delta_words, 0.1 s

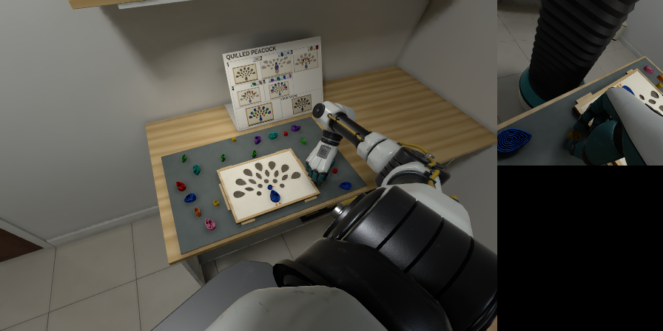R 260 672 445, 14 99 -10, -63 0 -78, 5, tips 15 31 125, 16 59 126, 7 44 74, -9 41 66, -21 39 60. Base. Head -40 52. Camera 700, 1 80 60, 100 -1 0

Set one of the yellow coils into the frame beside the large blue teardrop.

R right 0 close 5t500504499i500495498m500500498r499500497l500500497 B500500500
